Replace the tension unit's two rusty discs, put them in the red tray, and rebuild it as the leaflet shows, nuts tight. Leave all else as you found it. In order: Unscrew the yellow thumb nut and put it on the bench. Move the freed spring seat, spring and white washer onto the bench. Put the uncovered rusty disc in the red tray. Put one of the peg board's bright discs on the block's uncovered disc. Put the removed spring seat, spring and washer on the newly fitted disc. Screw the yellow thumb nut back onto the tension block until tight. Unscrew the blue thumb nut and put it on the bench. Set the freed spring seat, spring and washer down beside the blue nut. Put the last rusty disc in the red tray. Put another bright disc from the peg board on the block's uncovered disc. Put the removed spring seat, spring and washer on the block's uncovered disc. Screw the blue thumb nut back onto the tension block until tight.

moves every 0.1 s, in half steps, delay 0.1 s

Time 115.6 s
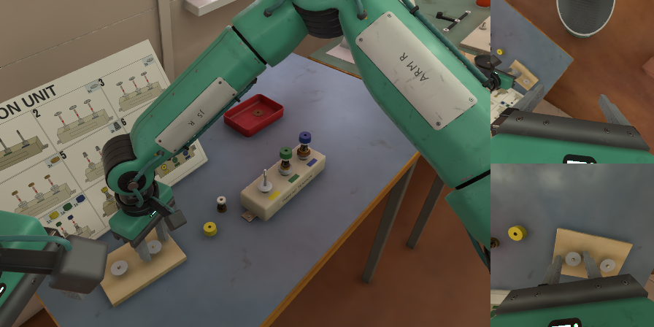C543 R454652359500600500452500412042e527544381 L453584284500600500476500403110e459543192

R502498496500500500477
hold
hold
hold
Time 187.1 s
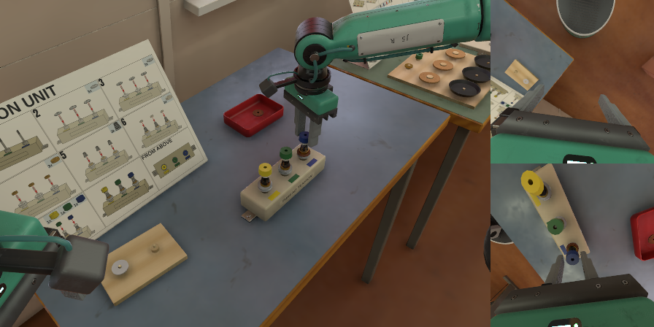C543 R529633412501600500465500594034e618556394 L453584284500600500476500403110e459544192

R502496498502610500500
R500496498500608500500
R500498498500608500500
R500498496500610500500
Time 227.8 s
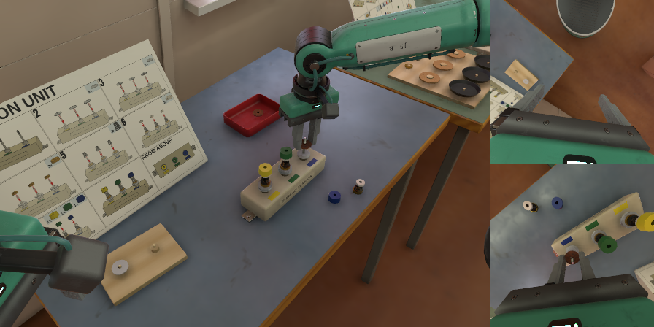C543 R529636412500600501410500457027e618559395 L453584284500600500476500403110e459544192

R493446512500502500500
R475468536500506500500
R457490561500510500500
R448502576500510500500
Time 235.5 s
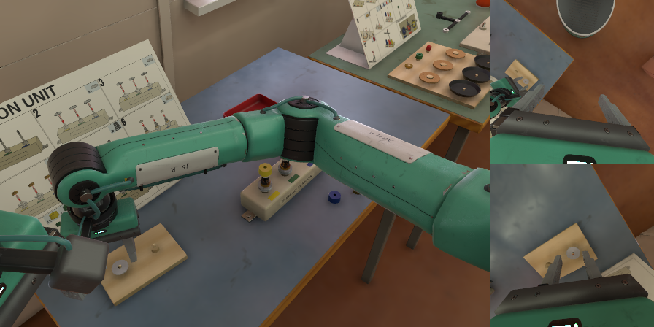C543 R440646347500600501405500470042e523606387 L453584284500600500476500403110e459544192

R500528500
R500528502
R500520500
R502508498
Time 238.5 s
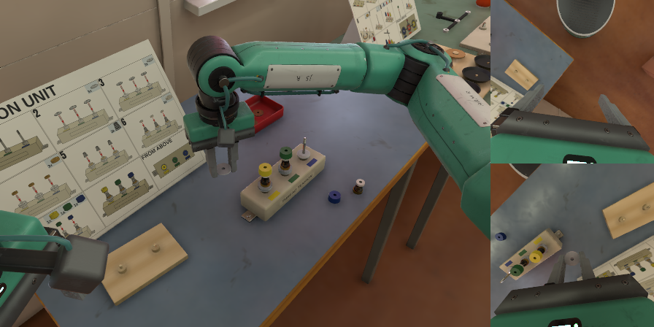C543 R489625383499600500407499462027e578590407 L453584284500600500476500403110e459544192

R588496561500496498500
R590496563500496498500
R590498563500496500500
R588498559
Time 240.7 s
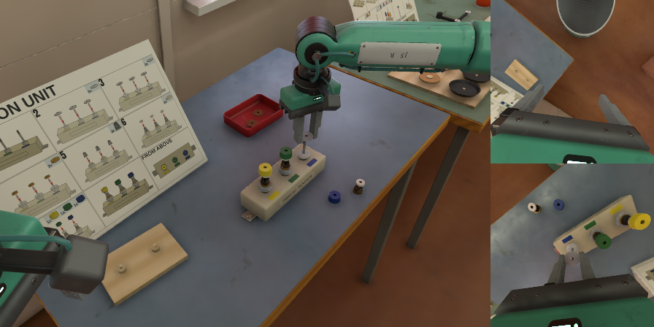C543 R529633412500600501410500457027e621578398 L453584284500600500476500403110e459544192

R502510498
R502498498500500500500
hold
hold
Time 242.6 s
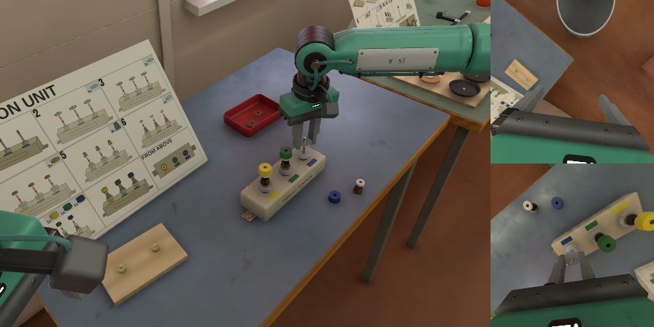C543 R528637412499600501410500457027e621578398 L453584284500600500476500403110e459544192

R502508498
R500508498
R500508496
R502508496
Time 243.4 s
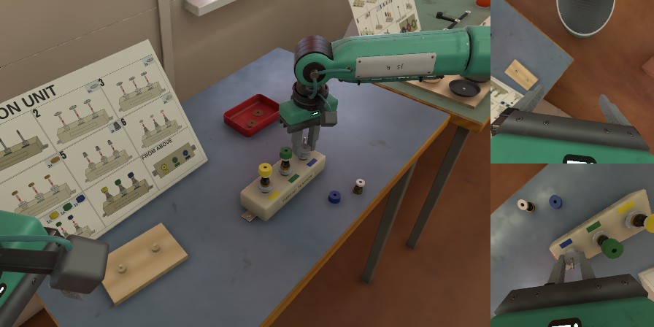C543 R528642412499600501410500457027e621578398 L453584284500600500476500403110e459544192

R502508498
R502506498
R502506498
R502508498
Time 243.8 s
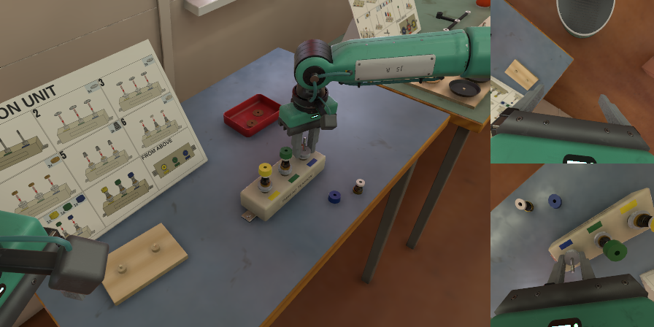C543 R528643412499600501410499457027e621578398 L453584284500600500476500403110e459544192

R500498498
hold
hold
hold
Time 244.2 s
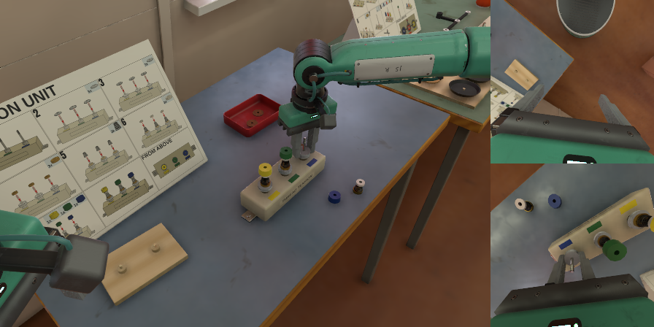C543 R528643412499600501410500457027e620578398 L453584284500600500476500403110e459544192

hold
hold
R502498496500500500511
hold
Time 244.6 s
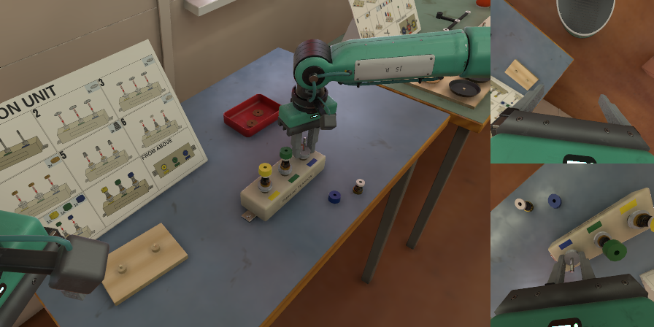C543 R528643412499600501410500457027e620578398 L453584284500600500476500403110e459544192

hold
hold
R502496498
R502478498
R500456498
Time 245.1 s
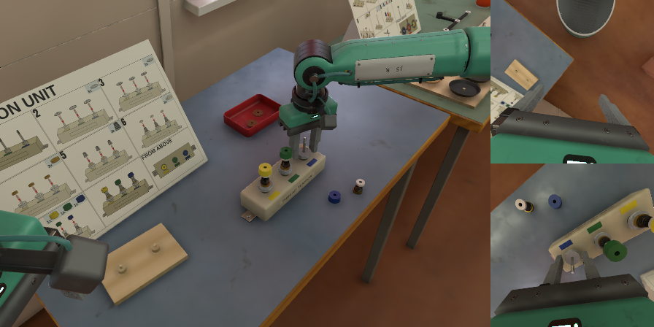C543 R528642412499600501410500457038e621578398 L453584284500600500476500403110e459544192

R502434496
R507420492
R532436478
R563464459
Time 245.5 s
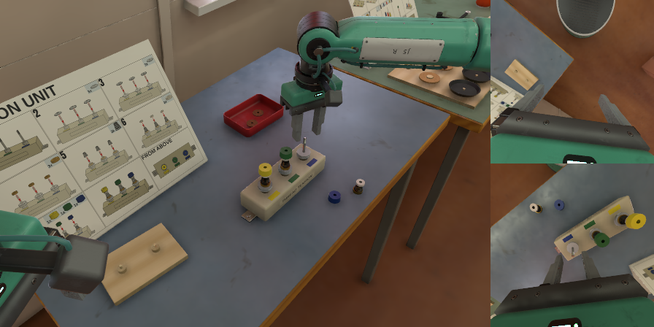C543 R531628410499600501410500457038e624577396 L453584284500600500476500403110e459544192

R584482448e578478454
R590494442e580484446
R584512444
R576532449
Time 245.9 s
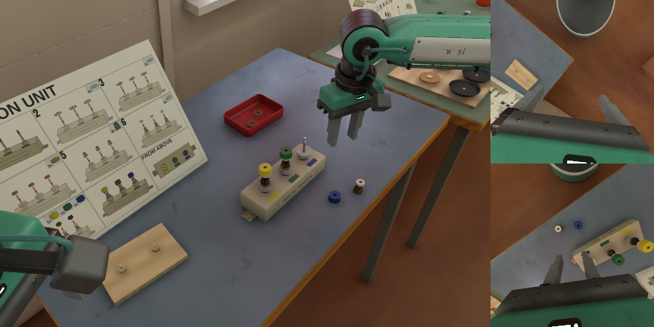C543 R548626400499600501410500457038e638573387 L453584284500600500476500403110e459544192

R555554466
R529570482
R513568491e500502500
R506554496e491508507
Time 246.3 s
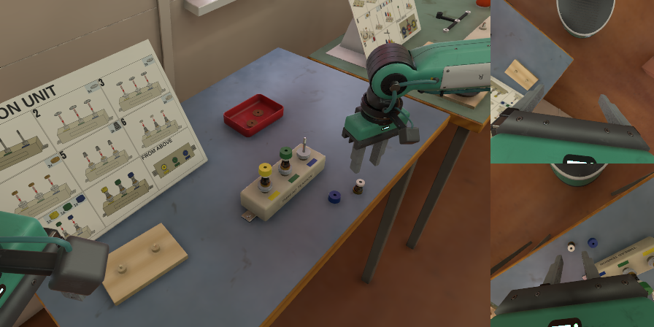C543 R557639394499600501410500457038e648569378 L453584284500600500476500403110e459544192

R502530498
hold
R502500496
hold
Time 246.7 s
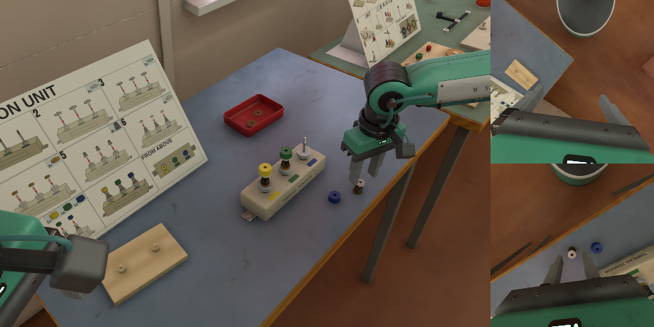C543 R557645393499600500410499457038e648570378 L453584284500600500476500403110e459544192

hold
hold
hold
R502510502500500500492
R502522504
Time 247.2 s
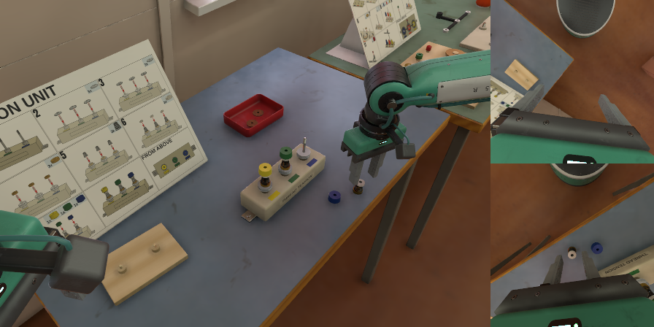C543 R557646394499600500410499457036e648570378 L453584284500600500476500403110e459544192

R502522504
R502514500
R500506498
hold
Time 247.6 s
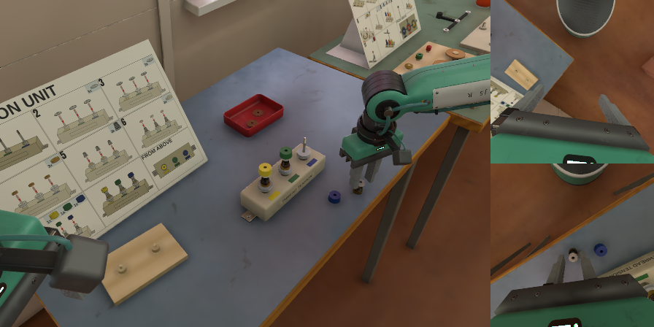C543 R558650395499600500410499457030e647570379 L453584284500600500476500403110e459544192

hold
R502498496502500500482
hold
R502496498500500500500
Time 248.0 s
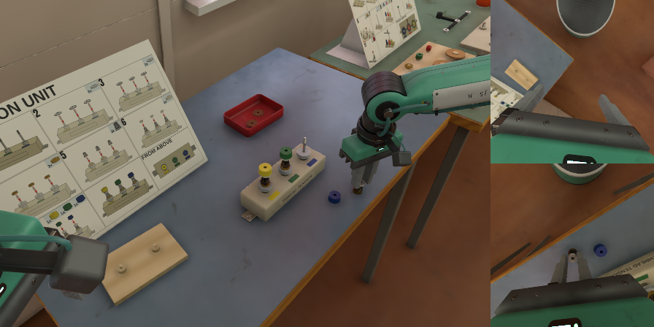C543 R558650394499600501410500457017e647570380 L453584284500600500476500403110e459544192

hold
R500498498
R500498498500500500494
hold
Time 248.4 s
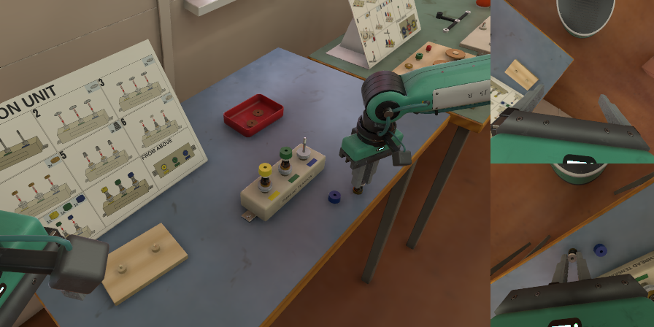C543 R557650394499600501410500457017e647570380 L453584284500600500476500403110e459544192

hold
R502496498
hold
R500498500
R500500500
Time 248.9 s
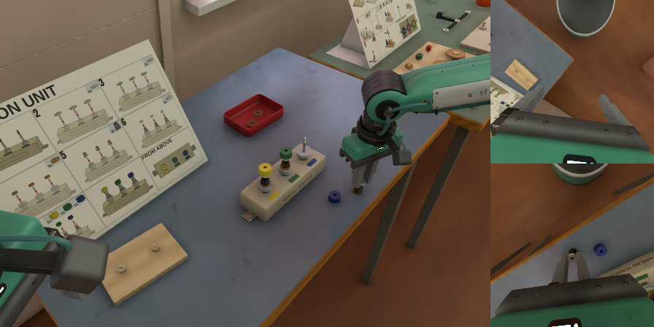C543 R558650395499600500410500457017e647570380 L453584284500600500476500403110e459544192

hold
R502498496500500500521
R502498496
hold
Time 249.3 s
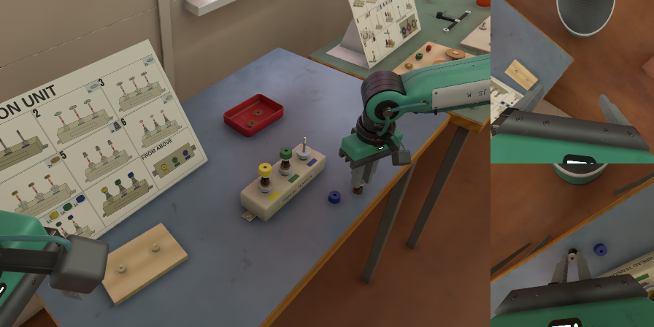C543 R557650395500600500410500457038e646570380 L453584284500600500476500403110e459544192

hold
R500496498
R500486498
R502478498
R502474498
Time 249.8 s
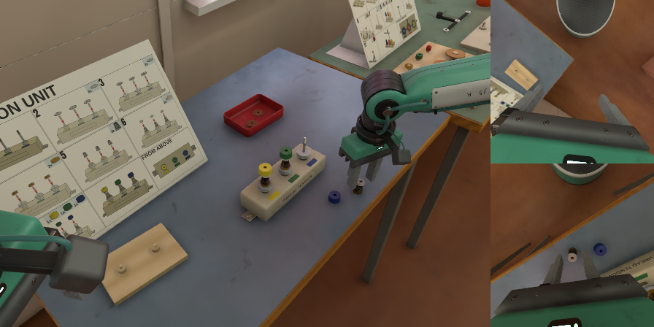C543 R557649395500600500410500457038e646570380 L453584284500600500476500403110e459544192

R502474498
hold
hold
R500500498
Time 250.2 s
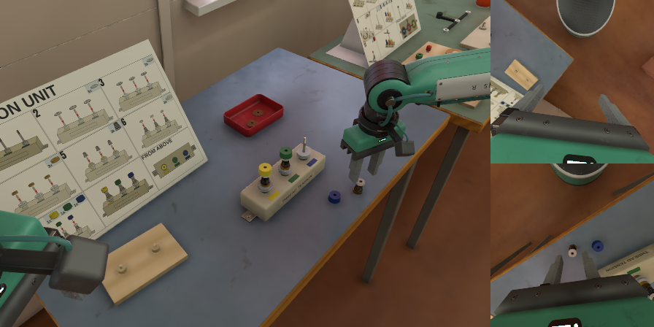C543 R558645395500600500410500457038e647569379 L453584284500600500476500403110e459544192

hold
hold
hold
hold
R502514498e500508504
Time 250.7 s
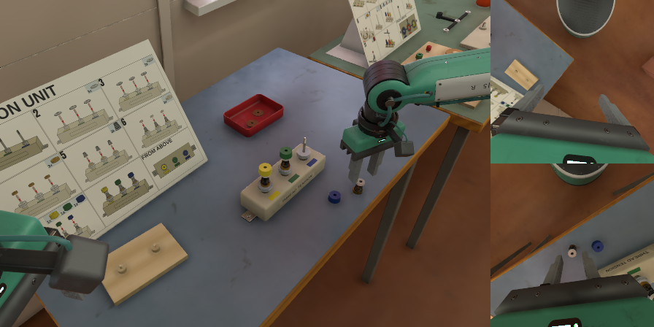C543 R557645395500600500410500457038e647569379 L453584284500600500476500403110e459544192

R502532496
R502540496
R502540498
R502532498
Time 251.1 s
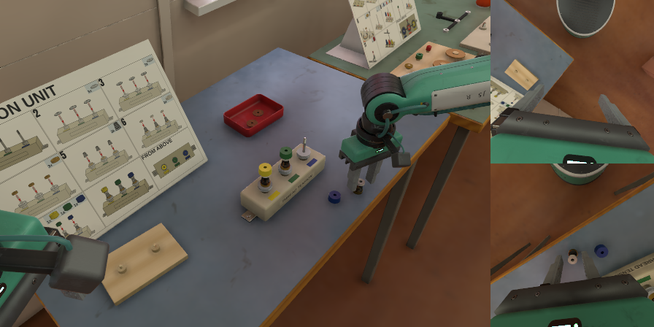C543 R558653395500600500410500457038e646570380 L453584284500600500476500403110e459544192

R502520496
R502510498
hold
hold
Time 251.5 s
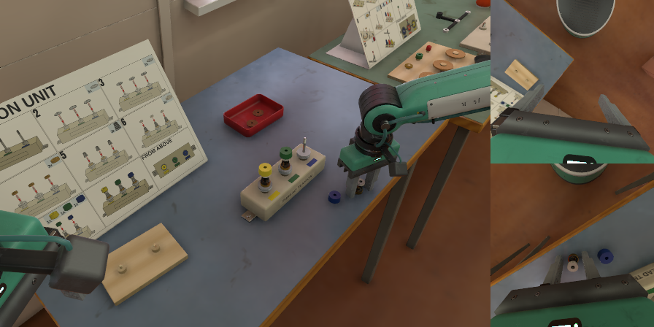C543 R558657395500600500410500457038e645570381 L453584284500600500476500403110e459544192

R502498498500500500473
hold
hold
hold
hold
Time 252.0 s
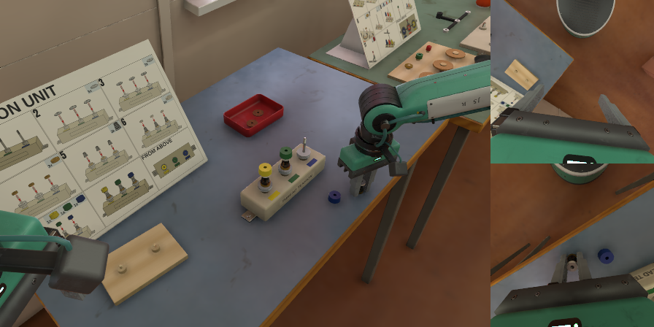C543 R558657395500600500410500457019e645570381 L453584284500600500476500403110e459544192

hold
R500480498
R500458498e511506493
R500432496
R500414496
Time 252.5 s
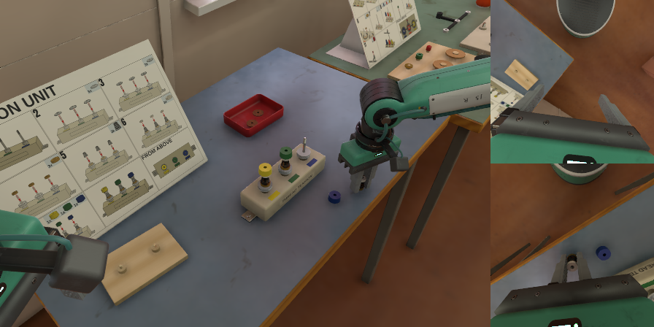C543 R558653395500600500410500457019e646571380 L453584284500600500476500403110e459544192

R498404498
R490406503e498506504
R465420517
R437440534
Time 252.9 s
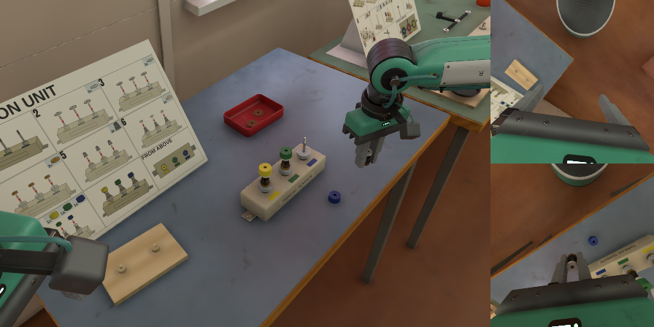C543 R557633395500600501410500457019e648570378 L453584284500600500476500403110e459544192

R418468546
R408488549
R412500548502500502500
R427506541
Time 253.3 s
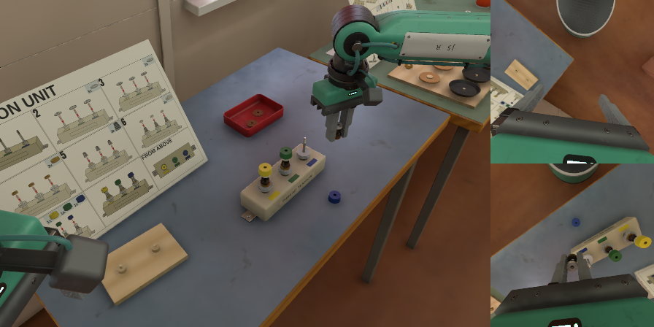C543 R540625405500600500410500457019e632574391 L453584284500600500476500403110e459544192

R454516525
R479524511
R496518502
R500508498
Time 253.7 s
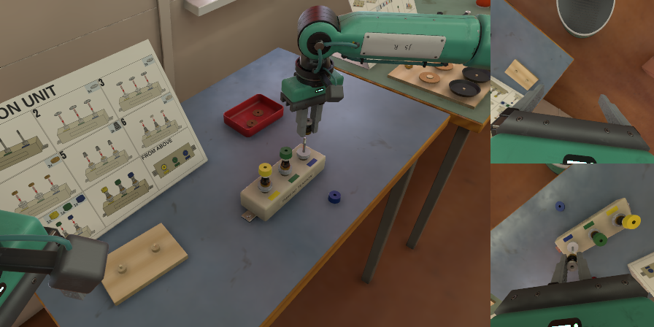C543 R529629411499600501410500457019e622577397 L453584284500600500476500403110e459544192

hold
hold
hold
hold
hold
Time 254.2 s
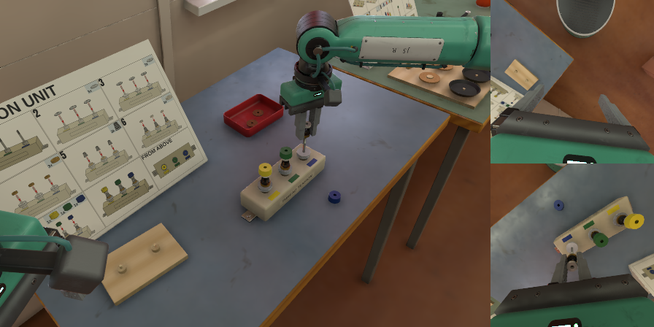C543 R529630411499600501410500457019e621577397 L453584284500600500476500403110e459544192

R502500498
R502506498e498508502
R502508498
R502508498
R502508496
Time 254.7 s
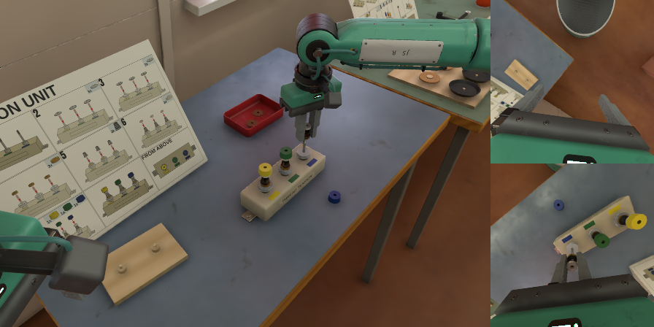C543 R529631411499600501410500457019e622578397 L453584284500600500476500403110e459544192

R502508496
R502512498
R500510500
R502508498
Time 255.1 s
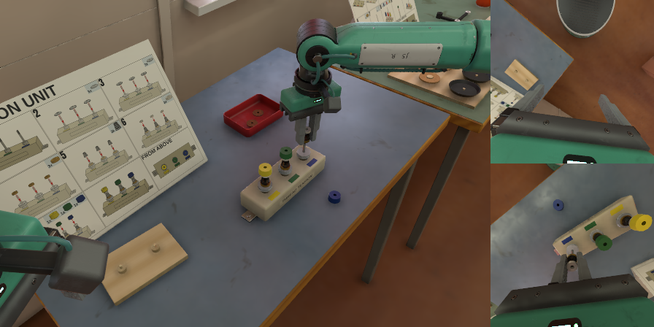C543 R529634411499600501410500457019e622577397 L453584284500600500476500403110e459544192

R502506498
R502508498
R500508498
R500508498
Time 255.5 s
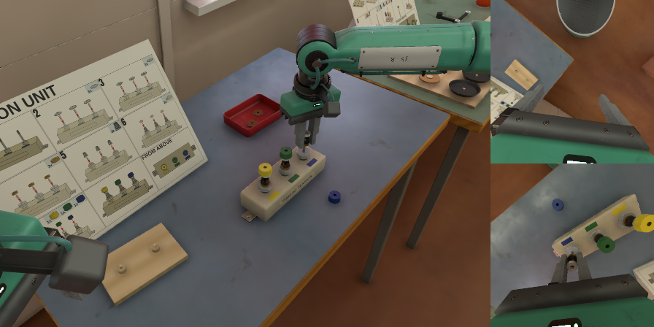C543 R529636411499600501410500457019e622577397 L453584284500600500476500403110e459544192

R502508498
R502508498
R502508498
R502508498
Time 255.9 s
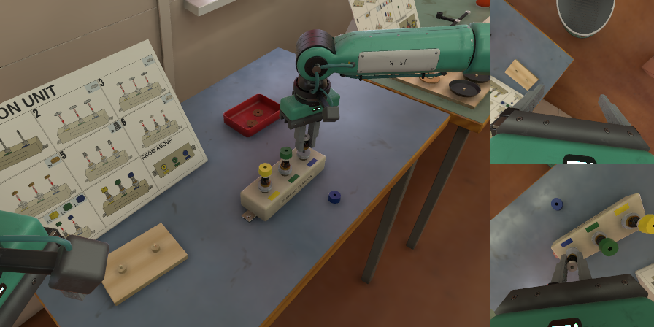C543 R529639411499600501410500457019e621577397 L453584284500600500476500403110e459544192

R502508498
R502510498
R502510498
R500506500
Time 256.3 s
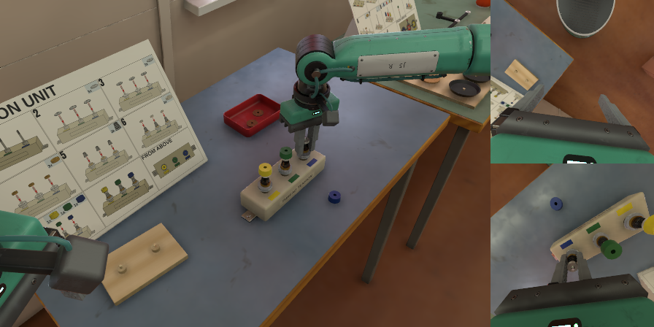C543 R529641411499600501410499457019e621577397 L453584284500600500476500403110e459544192

hold
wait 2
R500498498
hold
hold
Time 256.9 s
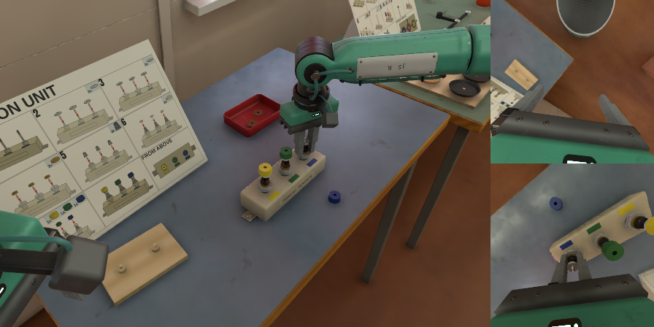C543 R529642411499600501410500457019e621577397 L453584284500600500476500403110e459544192

R502498498
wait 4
R500498498500500500522
hold
hold
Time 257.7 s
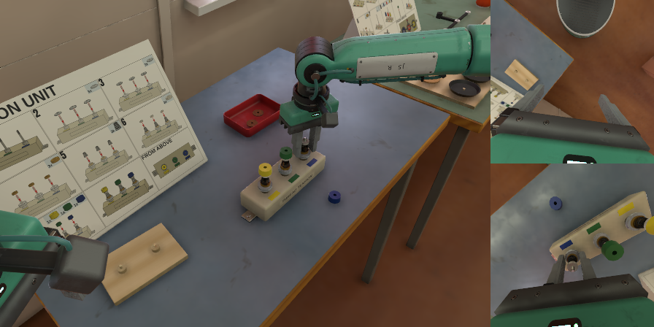C543 R529642411499600500410499457041e621577398 L453584284500600500476500403110e459544192

R502496496
R502492496
R502478498
R502458498
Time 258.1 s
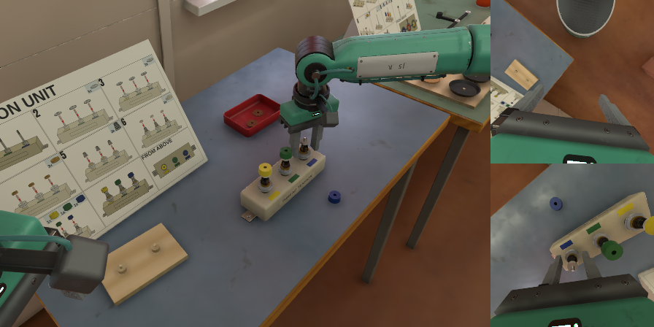C543 R529641411499600501410500457041e621577397 L453584284500600500476500403110e459544192

R502436496
R507428488
R525446460
R543470433
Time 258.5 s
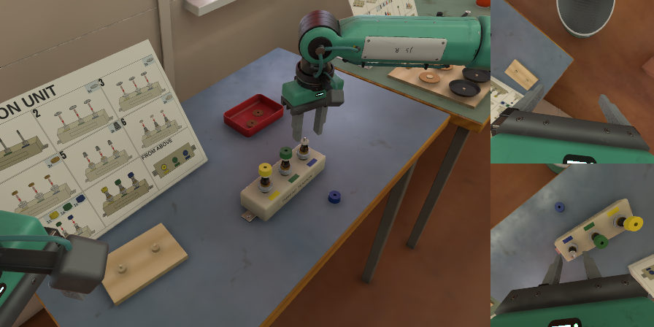C543 R530628409499600501410499457041e622577397 L453584284500600500476500403110e459544192

R552490418e550488472
R552510418
R541536433
R530558452
